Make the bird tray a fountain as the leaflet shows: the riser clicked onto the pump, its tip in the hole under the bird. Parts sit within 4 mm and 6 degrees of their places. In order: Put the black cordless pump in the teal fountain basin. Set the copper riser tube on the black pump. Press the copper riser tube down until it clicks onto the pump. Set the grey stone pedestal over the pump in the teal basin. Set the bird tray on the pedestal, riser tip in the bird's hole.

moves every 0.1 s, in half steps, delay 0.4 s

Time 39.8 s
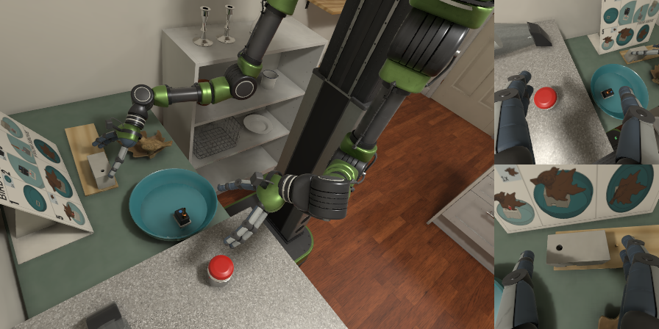C546 R415693422440569461446501584126t500425646i512574647m488574647e520640489 L514641347425564485480500598126t500575645i512426647m488426647e603643402

hold
R503498498
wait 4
R492516496t500503501i500498501m500497501
R483532490501500502500t500514504i500490503m500489503
R482544489t500505501i500498501m500497501
R486542491t500513503i500490503m500490503
R492530496t500524504i500481504m500482504
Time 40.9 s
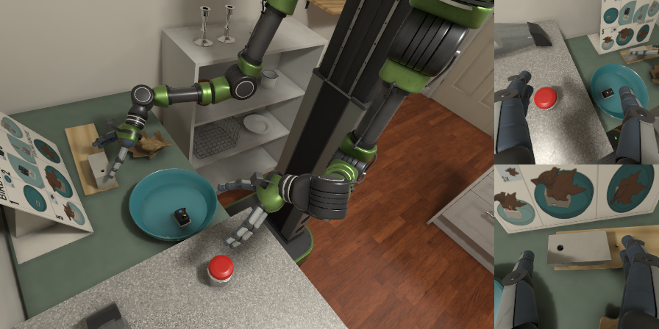C546 R416692422440570461446501584126t500425646i512574647m488574647e520640488 L514641347425564485480500598126t500575645i512426647m488426647e603643402

Rt500529503i500477504m500477504
Rt500521502i500486502m500482503
Rt500518502i500488501m500485502
Rt500514502i500490501m500488502
Rt500510502i500492501m500492502
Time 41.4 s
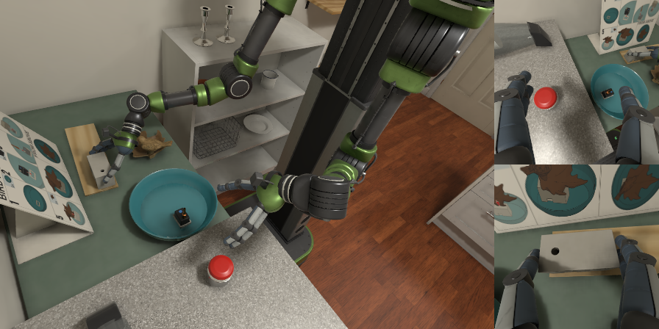C546 R412699420439569461445500584109t500438650i512562651m488565650e515639486 L514641346425564485480500598126t500575645i512426647m488426647e603643402

Rt500521502i500484502m500484503
Rt500531502i500476503m500476504
R502494503t500532501m500475503
R502474503t500533499i500473501m500472502
R510452497
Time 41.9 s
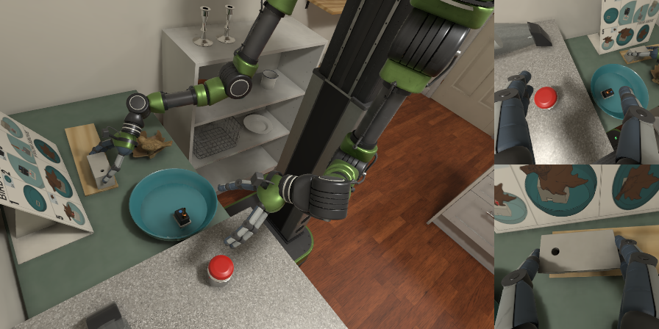C546 R412700420439569461446500584105t500440649i512562650m488563649e514639486 L514641346425564485480500598126t500575645i512426647m488426647e603643402

R523434488i500472501
R551426472
R577424456
R600430443498498501500
R616442434
R623458431498496501500
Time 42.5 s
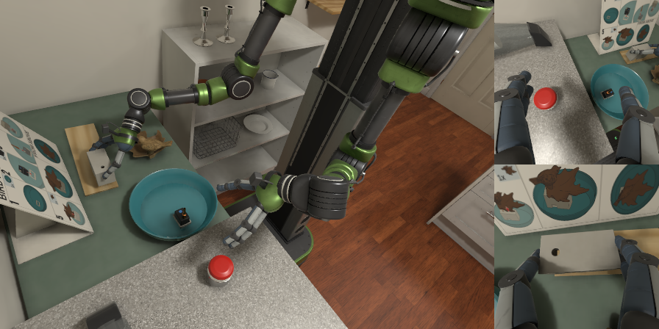C546 R414693419440570461446500584103t500442648i512561649m488562649e517640487 L514641347425564485480500598126t500575645i512426647m488426647e603643402

R632468432500496500500
R634476436500494500500
R636480439500494500500
R628482445
R614484453498494501500
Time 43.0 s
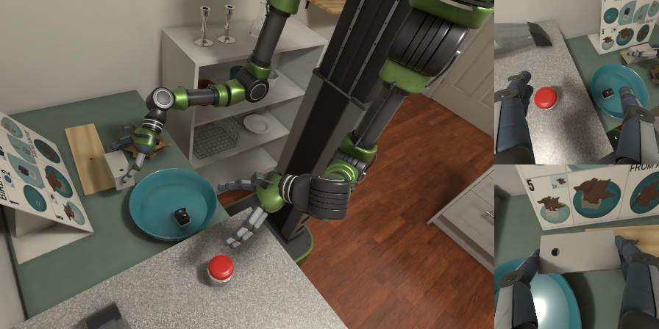C546 R435681406440569460445500583103t500442648i512561649m488562649e530642490 L514641346425564485480500598126t500575645i512426647m488426647e603643402

R593486464
R568490474500494500500
R545492484
R524494492
hold
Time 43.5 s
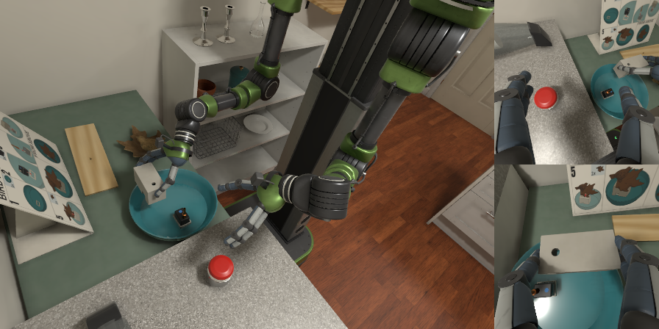C546 R461678394441569458442499582103t500442648i512561649m488562649e540643496 L514641346425564485480500598126t500575645i512426647m488426647e603643402

hold
hold
hold
hold
hold
